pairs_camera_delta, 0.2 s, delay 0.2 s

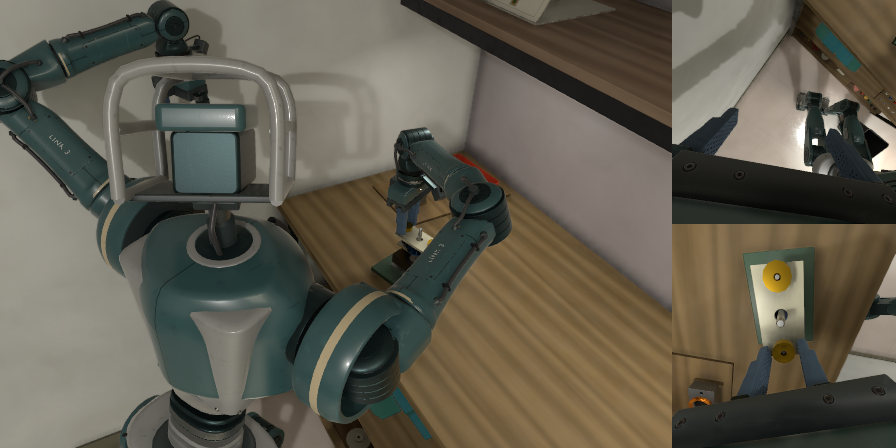R 160 1 1275, 0 78 62, -64 48 -61, 34. L -307 -206 1156, -1 78 62, 79 38 -48, 110. Base. Camera 930, 1 -78 -62

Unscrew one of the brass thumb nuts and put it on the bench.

R: position x=+0 y=+0 z=+0 rotation rx=-0.3 ry=+40.4 rz=+32.1 | L: position x=+0 y=+0 z=+0 | base forward=+0 left=+0 turn_left=+0.0
